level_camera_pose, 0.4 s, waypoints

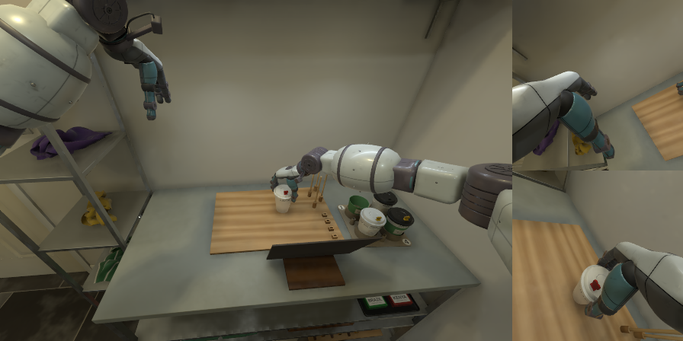R 130 625 692, 3 100 1, -68 1 73, 84, tips 21 6 154, 34 112 154, 9 110 155. L -277 184 574, 0 100 0, 12 0 -99, 119, tips 22 14 152, 30 -130 154, 6 -130 154. Base. Camera 746, 0 58 81, 100 0 0
R532656423503600501432501573084t500500500i500500500m500500500 L431546393500600500512500401119t500500500i500500500m500500500 B500500500

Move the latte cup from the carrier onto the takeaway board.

R532657423503600501432502573069t502507500i499494501m500499500
